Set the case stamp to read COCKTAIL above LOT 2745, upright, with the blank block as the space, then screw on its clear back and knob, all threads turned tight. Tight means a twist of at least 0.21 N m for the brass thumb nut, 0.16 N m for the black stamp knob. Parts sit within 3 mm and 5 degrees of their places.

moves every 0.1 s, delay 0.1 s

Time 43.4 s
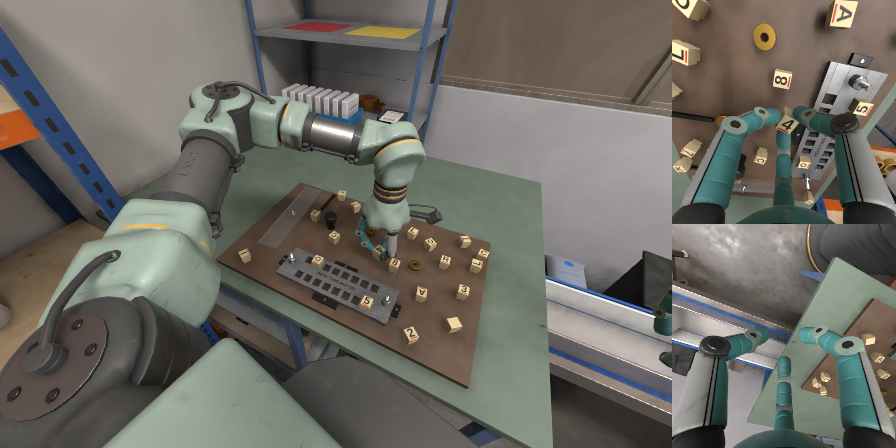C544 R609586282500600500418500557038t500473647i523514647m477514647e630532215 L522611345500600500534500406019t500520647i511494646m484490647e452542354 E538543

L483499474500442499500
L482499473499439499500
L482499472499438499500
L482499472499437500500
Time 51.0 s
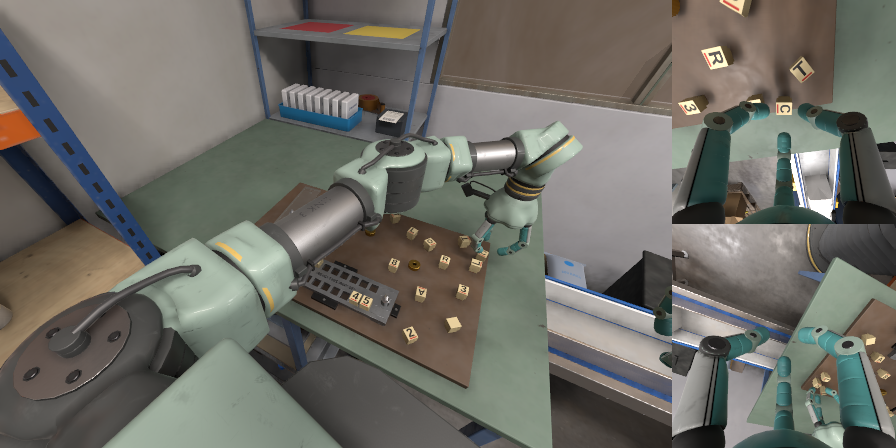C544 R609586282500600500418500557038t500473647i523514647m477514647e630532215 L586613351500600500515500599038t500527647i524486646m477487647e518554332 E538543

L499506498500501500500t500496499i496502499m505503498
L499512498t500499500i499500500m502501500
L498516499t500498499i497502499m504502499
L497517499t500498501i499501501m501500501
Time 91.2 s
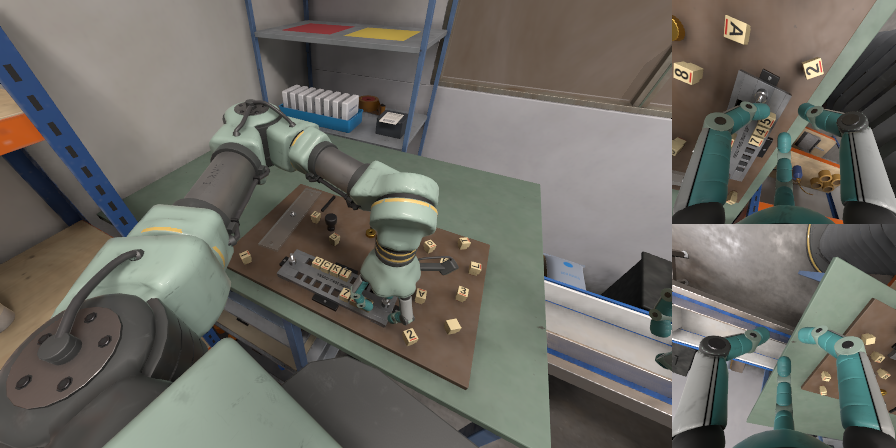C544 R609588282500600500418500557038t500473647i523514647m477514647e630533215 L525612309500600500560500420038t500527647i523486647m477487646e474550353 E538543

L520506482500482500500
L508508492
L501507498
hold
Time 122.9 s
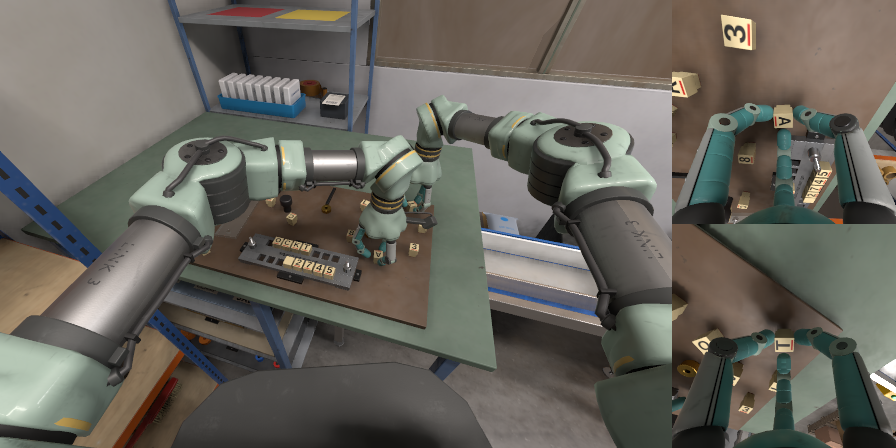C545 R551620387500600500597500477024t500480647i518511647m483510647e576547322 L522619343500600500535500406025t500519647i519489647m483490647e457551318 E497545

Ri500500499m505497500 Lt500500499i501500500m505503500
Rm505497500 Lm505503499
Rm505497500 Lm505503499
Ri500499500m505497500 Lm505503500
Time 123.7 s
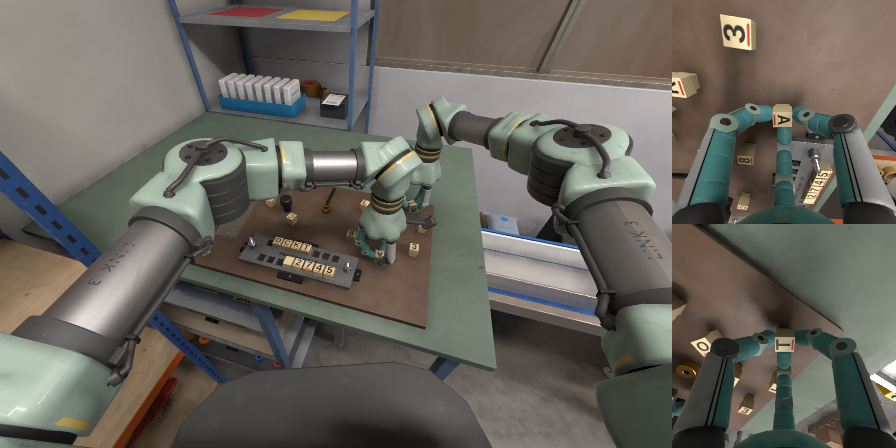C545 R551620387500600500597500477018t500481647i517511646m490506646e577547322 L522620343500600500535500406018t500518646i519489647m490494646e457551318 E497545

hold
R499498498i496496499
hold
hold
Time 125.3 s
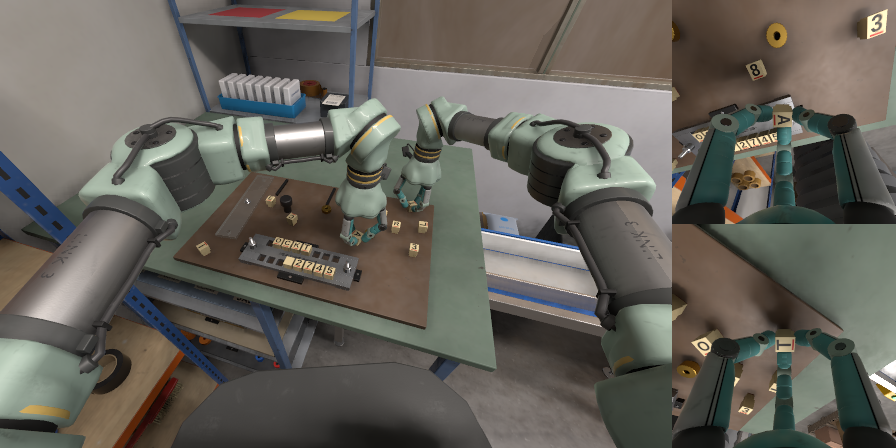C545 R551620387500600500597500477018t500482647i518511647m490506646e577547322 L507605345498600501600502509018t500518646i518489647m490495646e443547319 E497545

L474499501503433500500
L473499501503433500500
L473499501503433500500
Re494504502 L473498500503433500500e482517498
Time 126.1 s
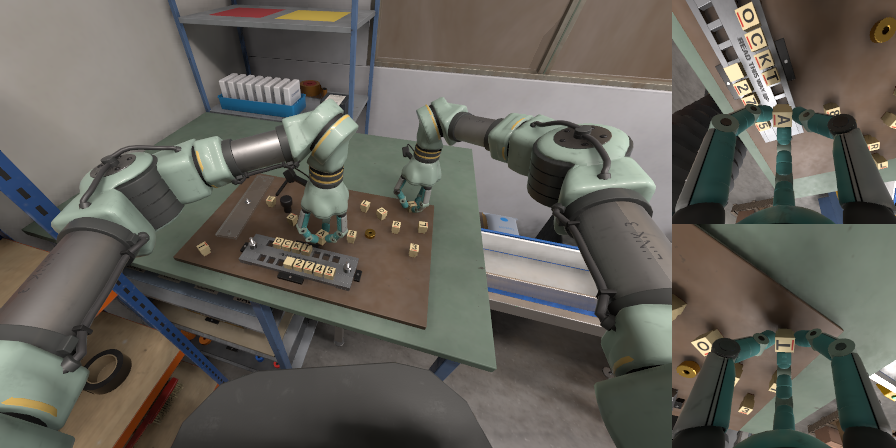C545 R551620387500600500597500476018t500481647i517511646m489506647e577547322 L490607346494600503491496600018t500518646i518489647m490495646e429556317 E497545

L491519500501479500500e494513498
L496520499e498517498
L498518499e501514499
L499515498
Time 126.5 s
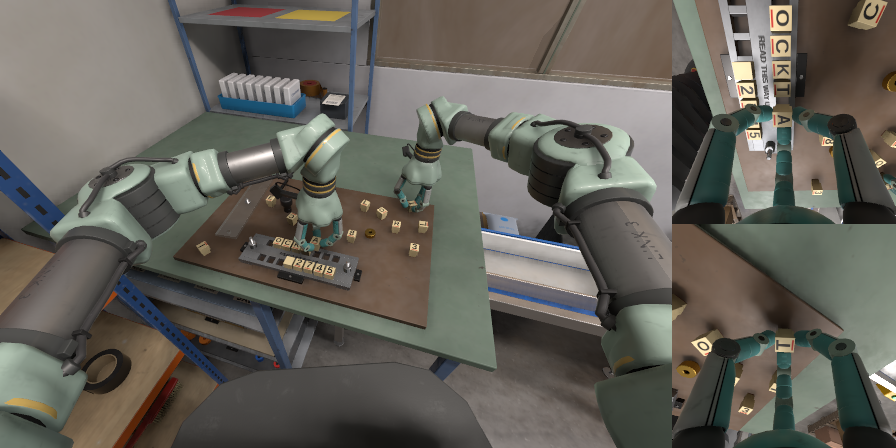C545 R551620387500600500597500477018t500481647i517511646m489506647e577547322 L488614346494600503478496597018t500518646i518489647m490495646e427561317 E497545

hold
hold
L499500499
hold
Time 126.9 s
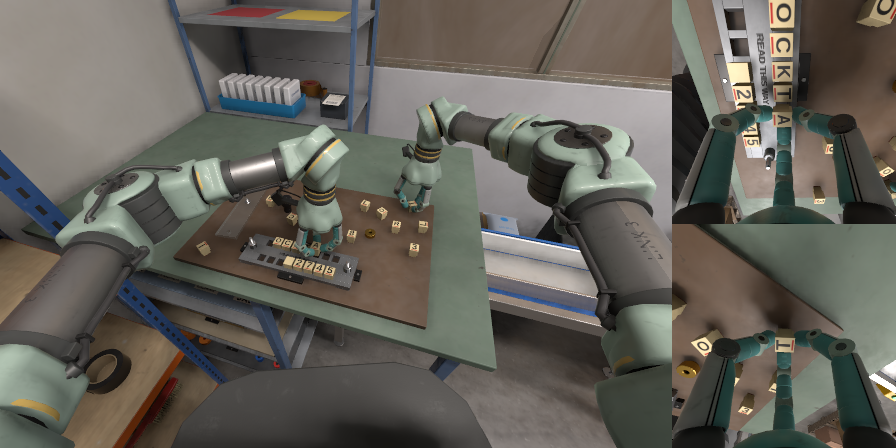C545 R551620387500600500597500476018t500481647i517511646m489506647e577547322 L488615346494600503478496598018t500518646i518489647m490495646e427562317 E497545

hold
Ri496495498m502500499
hold
hold
L500498499501499499500
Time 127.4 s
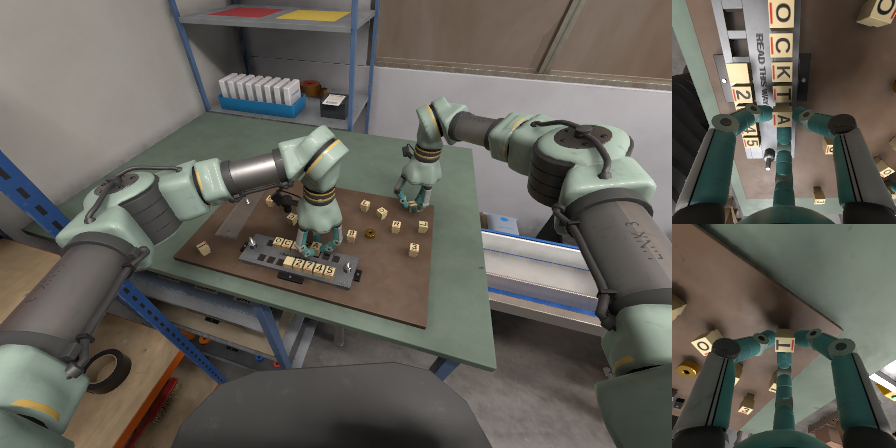C545 R551620387500600500597500476018t500482647i517511647m489507647e577547322 L488615346494600503478496598018t500518646i518489647m490495646e427562317 E497545

hold
L500500499
L499502499500499500500
L499503499
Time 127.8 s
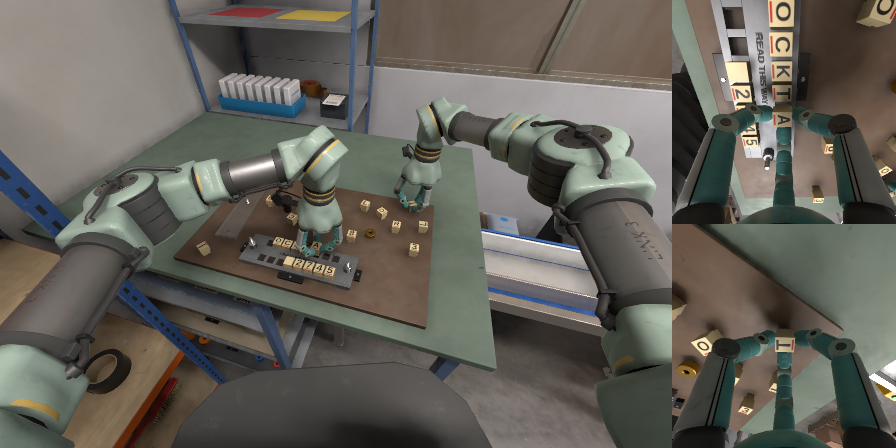C545 R551620387500600500597500476018t500482647i517511647m489507647e577547322 L488616346495600504477495597018t500518646i518489647m490495646e427563317 E497545

L499504499
L499504499
L499505498
hold
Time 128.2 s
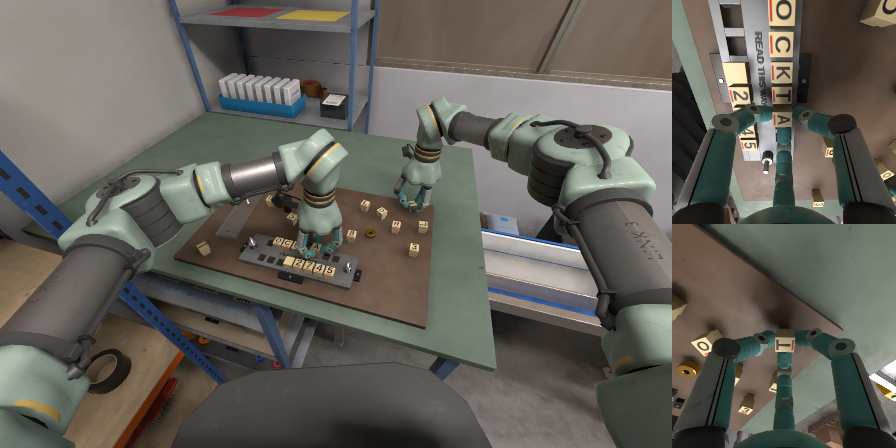C545 R551620387500600500597500476018t500482647i517511647m489507647e577547322 L488617346494600503477495597018t500518646i518489647m490495646e427564316 E497545

hold
L500500499
hold
hold
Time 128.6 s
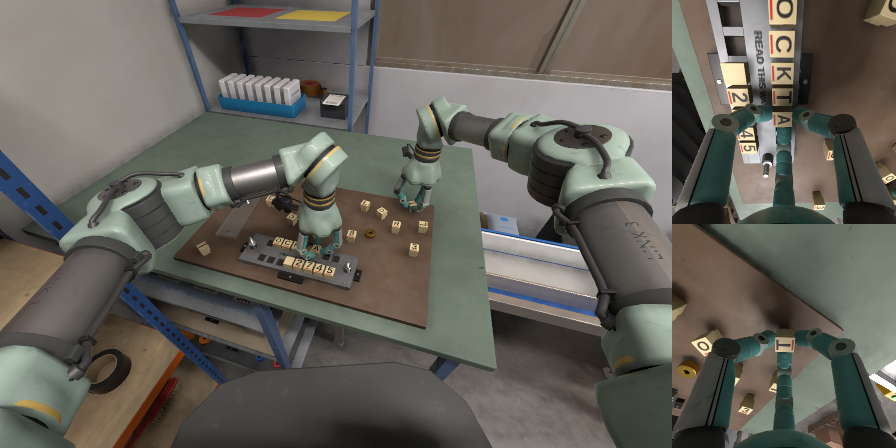C545 R551620387500600500597500477018t500482647i517511647m489507647e577547322 L488618346494600503477495597018t500518646i518489647m490495646e427565316 E497545

hold
hold
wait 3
L500501498
L500502498i496502499m501500500
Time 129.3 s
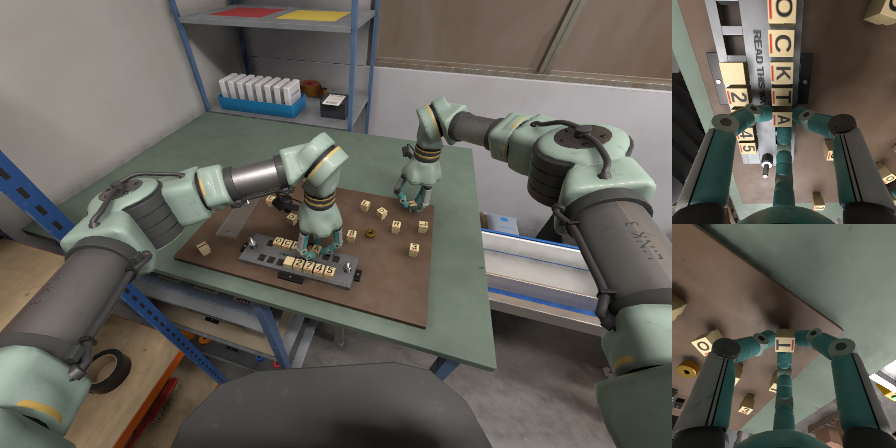C545 R551620387500600500597500476018t500482647i517511647m489507647e577547322 L489618346494600503477495597018t500518646i519489647m490494646e427565316 E497545

Lt500499500i499501500
R499497498 Lt500501500i501500500m499500500
R499488498 L499498499t500502500i502499500m498499500
R498478497500501499500 L499496499t500504500i503498500m497498500
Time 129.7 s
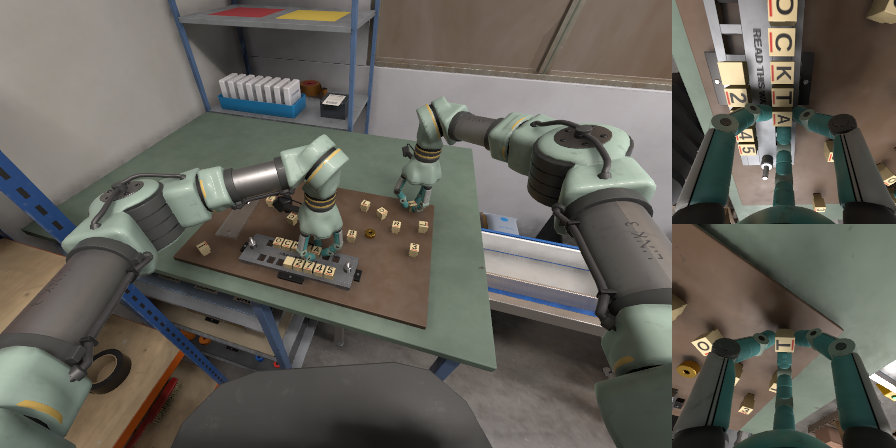C545 R551619387500600500597500476018t500482647i517511647m489507647e577547322 L489619346494600503477495597021t500519647i520488647m489494646e427565316 E497545

R489471492500507499500 L499487499t500504500i504498500m496497500
R477471485500515499500 L497479499t500505500m490494500
R460479477500527500500 L489473499500498500500i500500499
R446489469500537500500 L478472500500495499500
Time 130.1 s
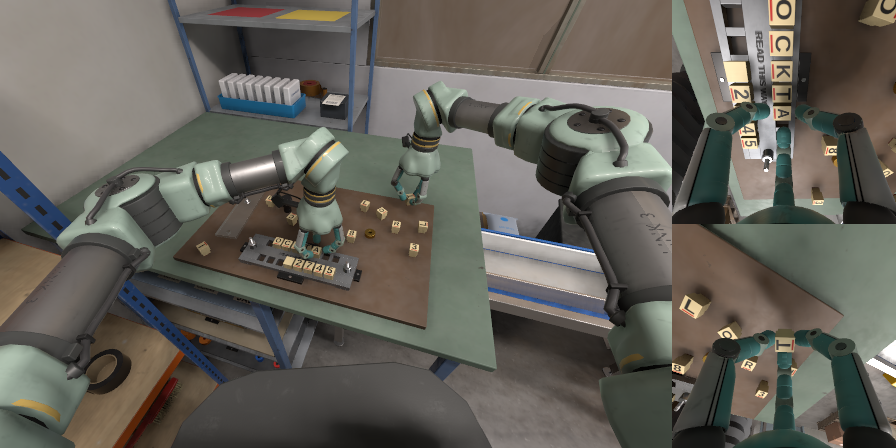C545 R545610384500600500592500462018t500482647i517511647m490507647e577540321 L488614346494600503476495597033t500525647i523486647m481489646e426561317 E497545

R435496463500545499500 L462480501500492499500t500503500i501500500m495497501
R428498461500550499500e476503506 L449489502500489498500
R425498459500553499500e469507508 L437497502500487498500
R423499458500554499500e462508508 L431499503500485498500
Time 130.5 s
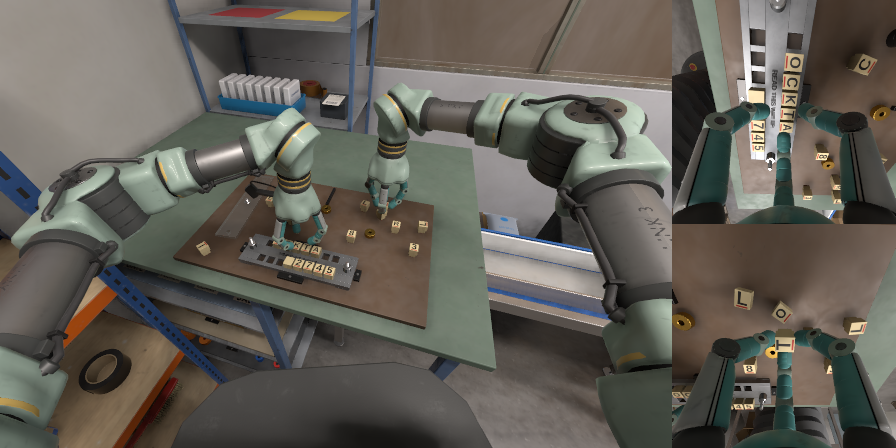C545 R522610372501600500558499418018t500482647i517511647m490507647e571540322 L472609347496600503465496594038t500527647i524486647m477486647e413559313 E497545

R423499457500555499500 L428499503499484498500
R423499457501555499500 L427498503499483498500
R424498457501555499500 L427498503499483498500e454505472
R424498457501555500500 L427498503500483499500
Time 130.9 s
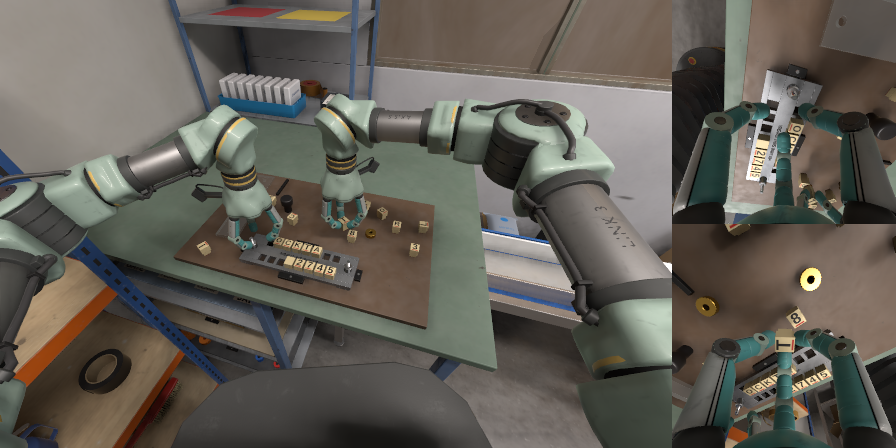C545 R492610355503600500489500401018t500482647i517511647m490507647e556542325 L445609349499600501445498584039t500527647i524486647m477486647e395560304 E497545

R428499459501553500500 L430499503499484499500
R433499462501549500500 L435499503499486499500
R446499469501540500500 L447500502499488499500
R460500476501531500500 L461502502500491500500
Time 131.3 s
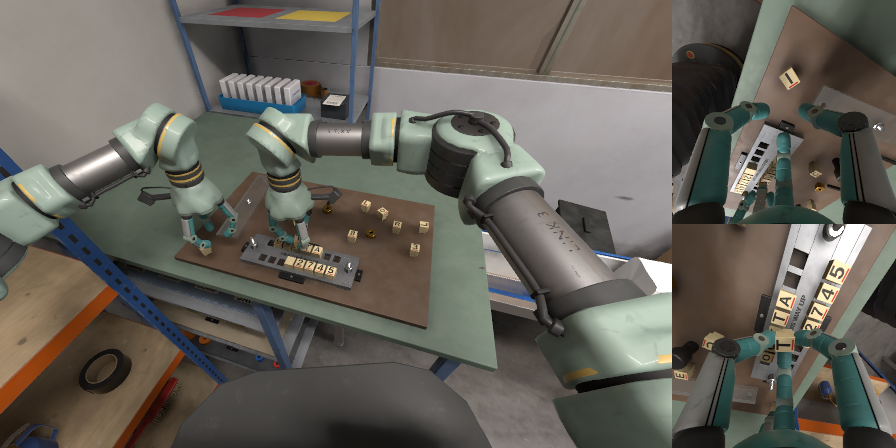C545 R472610344503600499442501418018t500482647i517511647m490507647e538545324 L425609350500600500433500574039t500527647i524486647m477486647e383560295 E497545

R477505485501519500500 L478505501
R490512493 L491508500
R499515497 L499507499500499500500
R501514499
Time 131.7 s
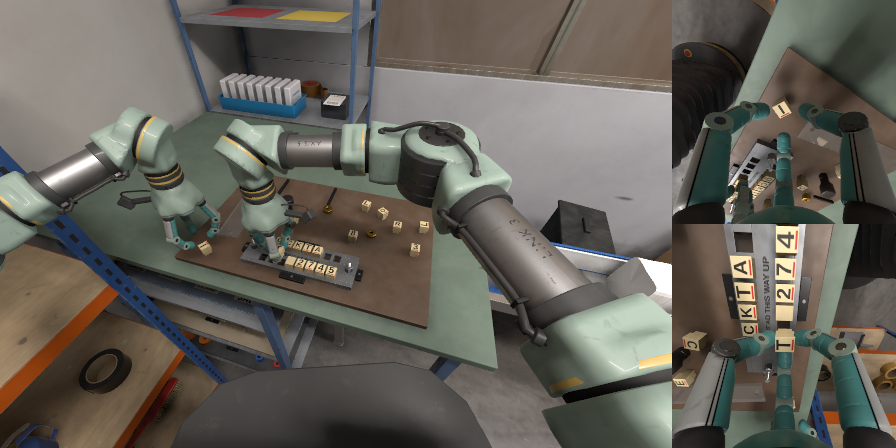C545 R466614341503600499429502429018t500482647i517511647m490507647e532548323 L419612351500600500430500571039t500527647i524486647m477486647e381562292 E497545

R501508499
R501504498
R501500498m501498499
hold
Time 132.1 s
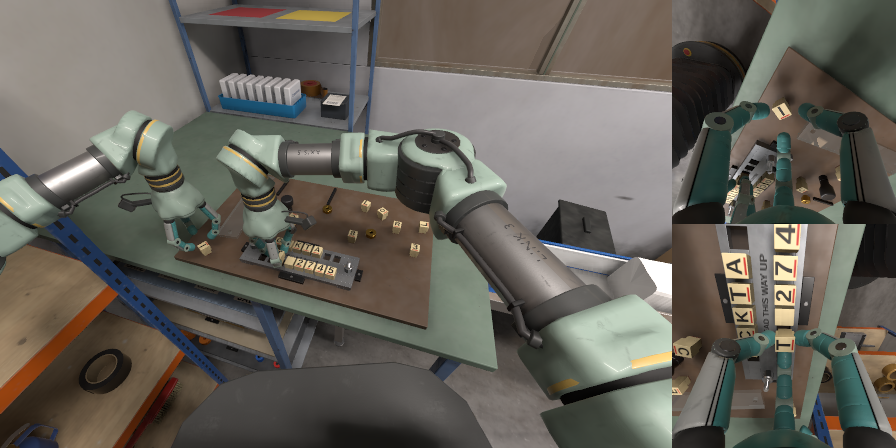C545 R465616341503600499429502429018t500482647i517511647m489506646e532550323 L419612351500600500429500571039t500527647i524486647m477486647e381562292 E497545

hold
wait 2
R502499499
R504499500 L502498499
L503498500
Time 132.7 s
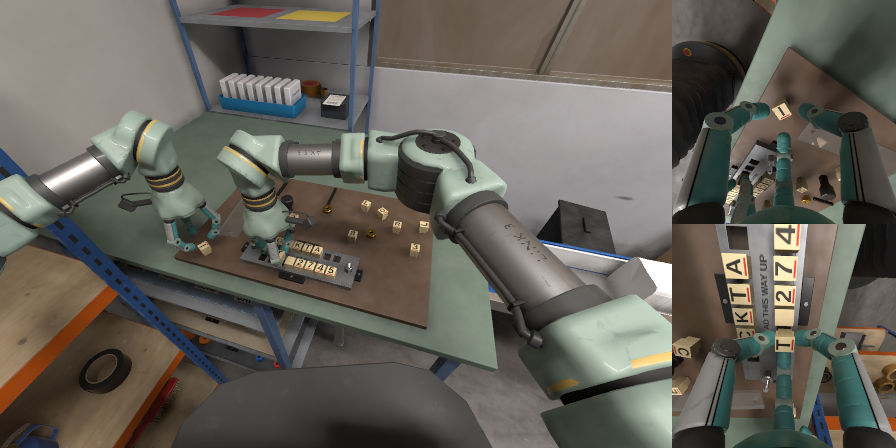C545 R466616341503600499429502429018t500481647i517511647m489506646e532550323 L419612351500600500429500571039t500527647i524486647m477486647e381562292 E497545

hold
L502498499
hold
hold
hold
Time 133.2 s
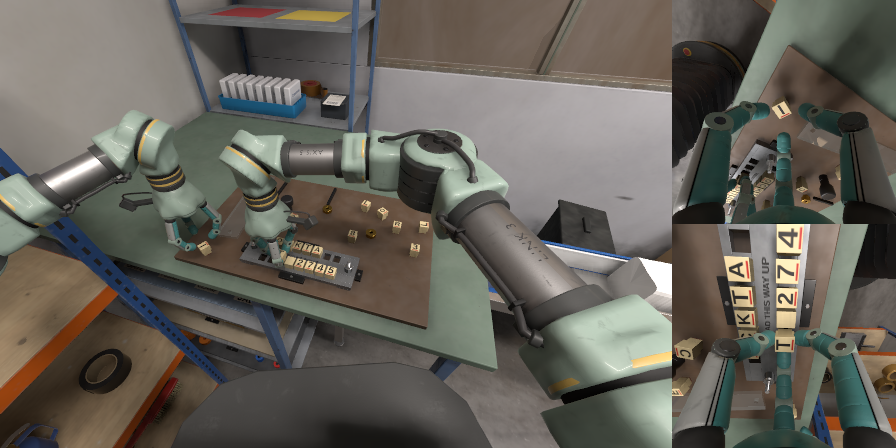C545 R466616341503600499429502429018t500481647i517511647m489506646e532550323 L419612351500600500429500571039t500527647i524486647m477486647e381562292 E497545

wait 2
R501499498500500499500 L501502499
L500506498500501500500
R500499498t500504498i496495498m502500499 L500511498
R500500499 L500514498t500495500i496502500m504503500
R500502499 L501515499i495503500m505503500
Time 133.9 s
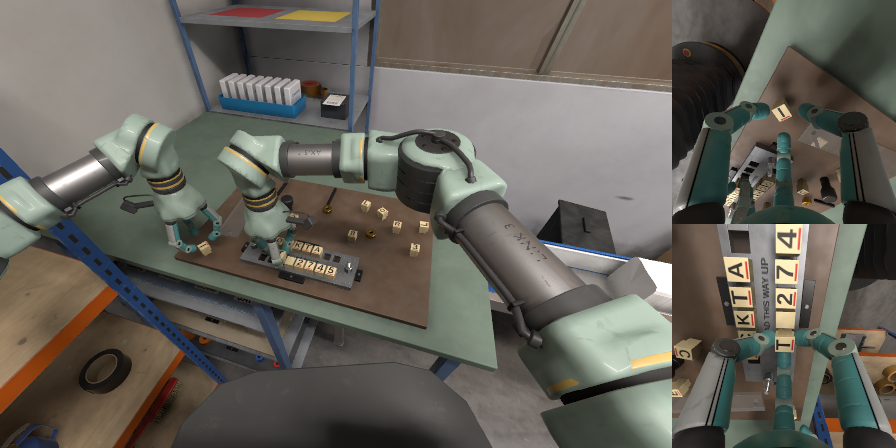C545 R466616341504600499429503429018t500481647i517511647m489506646e531550323 L419615351500600500430500572039t500527647i524486647m477486647e381564292 E497545

R501503499 L501513499t500494500i495503500m505503500
R502504499 L502509499t500495500i495503500m505503500
R502505499 Lt500495500i495503500m505503500
Lt500495500i495503500m505503500
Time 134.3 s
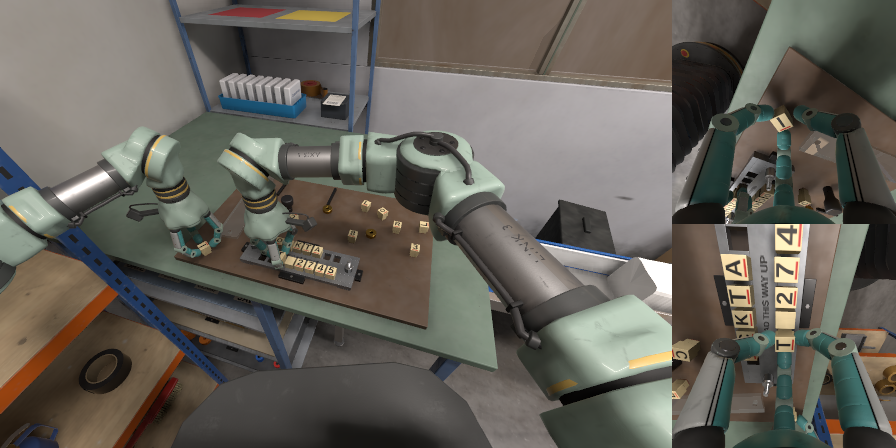C545 R466618341504600499430503429018t500481647i517511647m490507646e531551323 L419620351501600500430500572025t500520647i518490647m482490647e381566292 E497545

Lt500495500i499500499m501500499
Lt500495500m500499499
Lt500495500
Lt500498499i495502498m505502498
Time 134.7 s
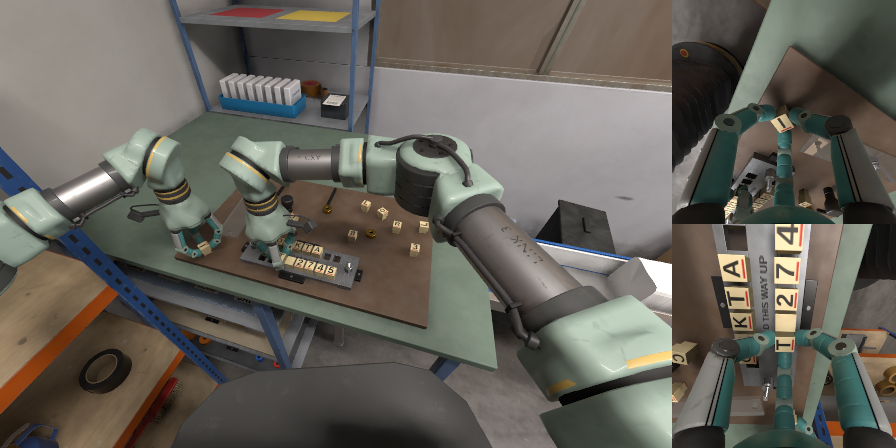C545 R466618341504600499429503429018t500481647i517511647m490507646e531551323 L419620351500600500430500572021t500514647i518490647m482490647e381566292 E497545

Lt500498498i492504497m508504497
L501498499
Li494503498m506503498
Lm506502498
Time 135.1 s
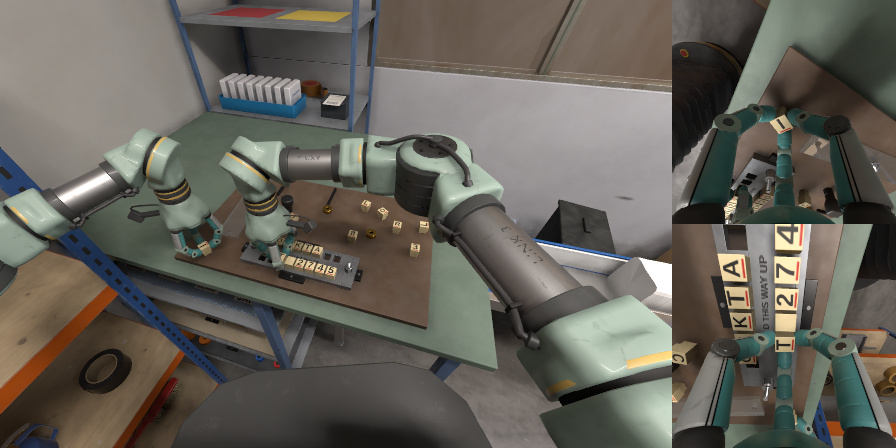C545 R466618341504600499430503429018t500481647i517511647m490507646e531551323 L419620351500600500430500572019t500514646i517491647m483491647e381566292 E497545

R501499499 Li494502498
hold
hold
R501501498
R501503498501500499500t500503499i497497498m501499500
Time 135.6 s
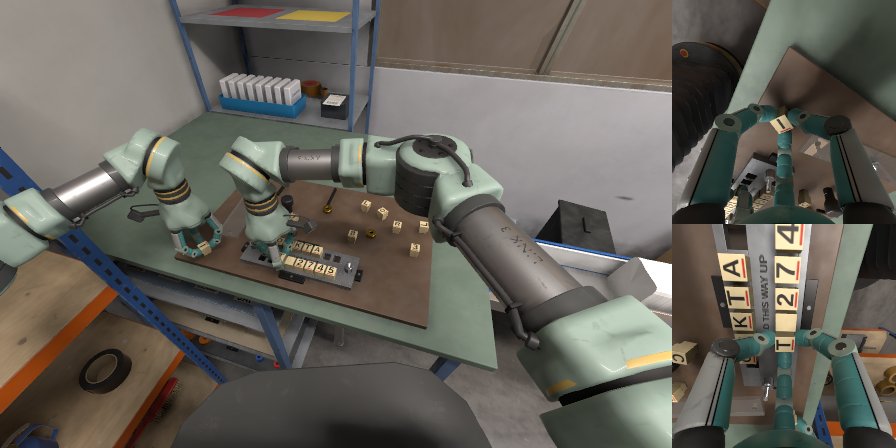C545 R466619341504600499429503429018t500481647i518511647m490507646e531551323 L419620351500600500430500572019t500514646i517491647m483491647e381566292 E497545

Rt500501500i499499500
R501500499t500499500i501500500m499500500
R501497499t500498500i502501500m498501500
R501495499t500497500i503501500m497502500 L501496499
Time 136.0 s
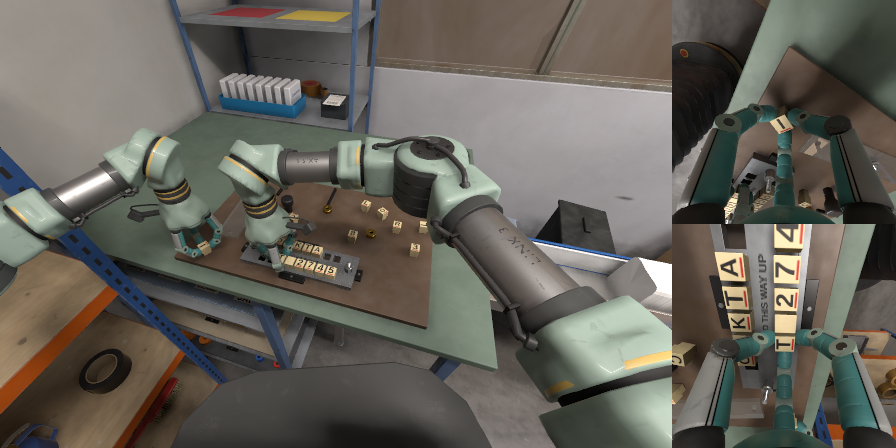C545 R466619341505600500430504429021t500480647i519512647m489507646e531552323 L419620351500600500430500572019t500514646i517491647m483491647e381566292 E497545

R501488498t500496500i504502500m496503500 L501485499
R503480499500498501500t500495500i504502500m491505500 L502471498500501501500
R512474502499491501500i501500500 L510461497500509501500
R525474506499481501500m493503500 L521460496500519501500
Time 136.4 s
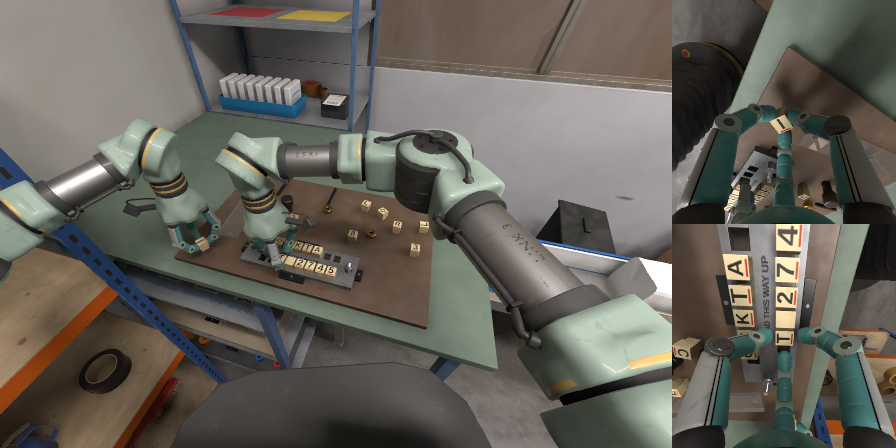C545 R468613342505600500434503425033t500474647i522513647m481512646e532548323 L421611351500600500434500575019t500514646i517491647m483491647e381561292 E497545

R543481512498467501500t500498499i501500499m495503500 L536471496500534500500
R558490517498454501500 L549484495500547501500
R571496521498444501500i501501500m498501500 L559494495500558501500
R577498523498438501500e565492500 L564498494500563501500e534493525
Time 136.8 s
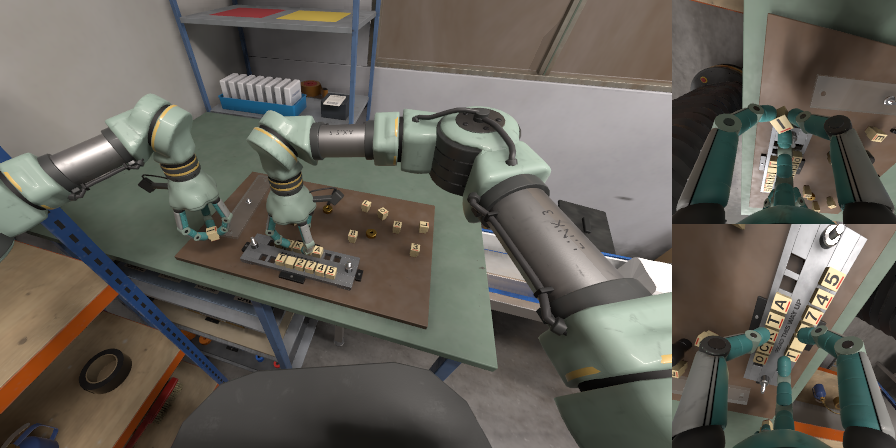C545 R484610347504600500473501404038t500473646i523513646m477514646e549542325 L434606350499600500475499597019t500514646i517491647m483491647e387555299 E497545

R579498524498436501500 L565499493499565500500e536494526
R578499523498436500500 L564499492499565500500
R576498522498437500500 L563498493500564500500
R574498521498438501500 L562499493500562501500
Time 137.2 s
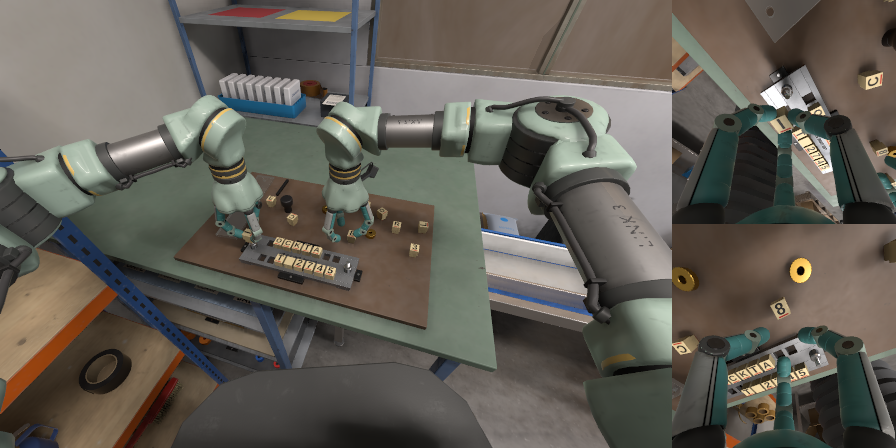C545 R513610356503600500555499416038t500473646i523514647m477513646e570539323 L459606347499600500558500581019t500514646i517491647m483491647e399552307 E497545

R573499521499439501500 L561498493500561501500i493501498m507501498
R572498522499440501500 L560498494499560501500
R571499521499441501500 L558498494499559501500
R569498521500442501500 L557499494499558500500e550491515
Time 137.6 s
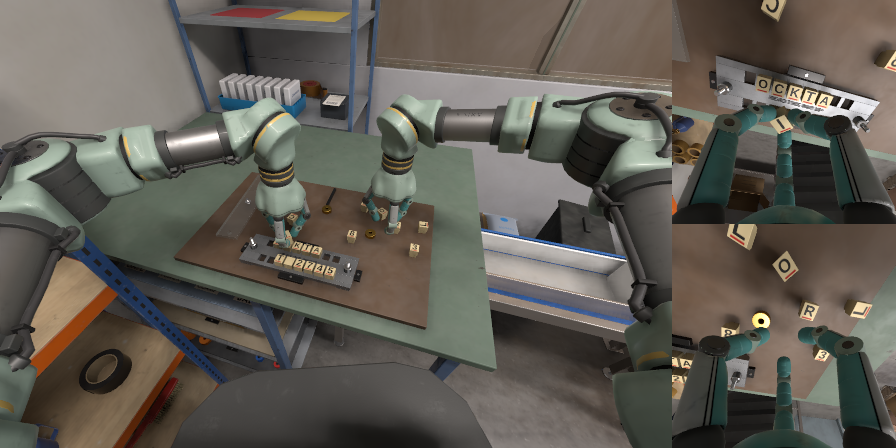C545 R535610364501600500593499464038t500473646i523514647m477513646e586536317 L477606346497600501595502531019t500514646i517491647m483491647e415547314 E497545

R562499518500447501500 L551502494499553500500e546497512
R550498515500457500500 L542510495499543500500t500499500
R534500510500470500500 L528516496500530500500
R517504505500483500500 L514520497500516500500
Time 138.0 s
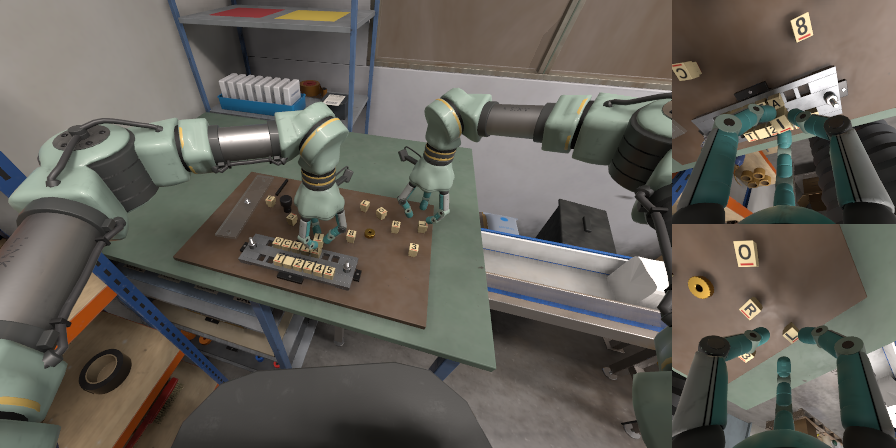C545 R554610370500600500598500520038t500473646i523514647m477513646e594536313 L493609345497600501597503474019t500514646i517491647m483491647e428546317 E497545

R506507501 L504520498
R500504499 L499517499
L499512499
R499499498 L499506498
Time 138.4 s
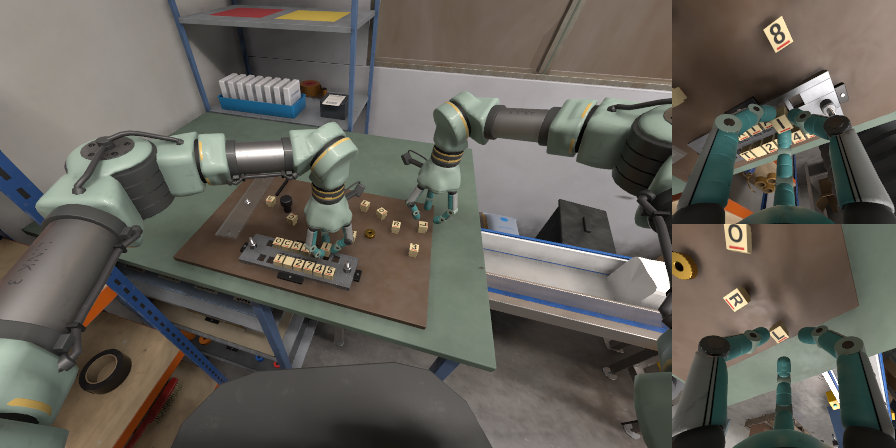C545 R555612370500600500597500524038t500473646i523514647m477513646e595537313 L494615344497600501596503472019t500514646i517491647m483491647e430550318 E497545

hold
hold
hold
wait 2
R498498498 L498498499
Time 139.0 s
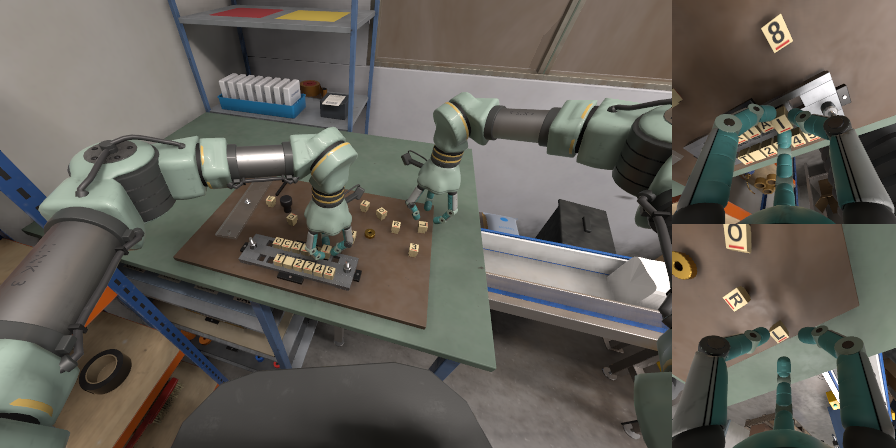C545 R555612370500600500597500524038t500473646i523514647m477513646e595537313 L494616344497600501596503472019t500514646i517491647m483491647e430551318 E497545

R497498498 L497498499
R496498498
hold
hold
hold
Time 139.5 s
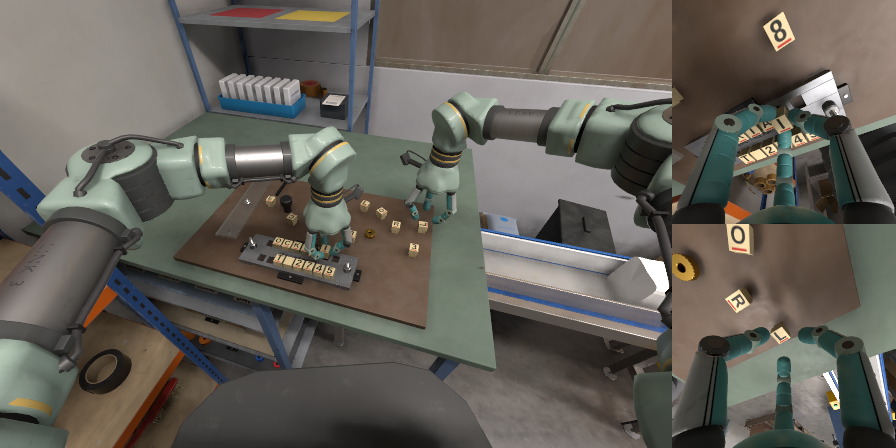C545 R555612370500600500597500524038t500473646i523514647m477513646e595537313 L493616344497600501596503472019t500514646i517491647m483491647e429550318 E497545

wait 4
R500502498501495500500 L499499499500501500500
R500506497501491500500
R500512496500491499500 L499500499
R499516497t500503500i496498500m503498500 L499501498
